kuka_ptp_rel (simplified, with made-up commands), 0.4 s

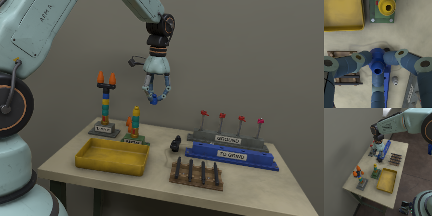R joints 29 24 92 3 59 0, 456 -251 218, 1 -1 -100, 86 -51 1, 19, tips 0 -17 145, 14 9 145, -16 9 145. Torso joints 304. Base. Camera -429 -356 469, 95 8 -31, 11 -99 10

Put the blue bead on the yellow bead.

PTP_REL {A1 -6.26, A2 -1.70, A3 2.25, A4 -0.80, A5 -0.86, A6 6.78}
GRIP(3.9)
